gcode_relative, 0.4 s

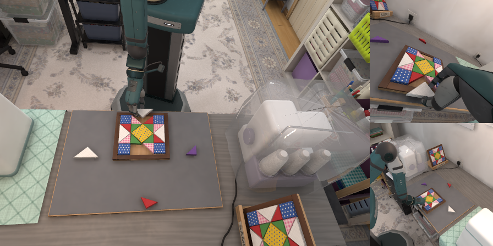R 445 84 44, 1 19 -98, 100 -9 0, 14, tips 15 26 124, 15 66 126, 7 43 68. Base. Camera 936 280 782, -56 -1 -83, -23 96 14

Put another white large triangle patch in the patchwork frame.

G91 G1 X-0.4 Y0.2 Z-0.4 A0.0 B0.0 C0.0 S11.6
M100 (thumb) -0.1 -2.2 0.8
M100 (index) -0.1 1.7 1.0
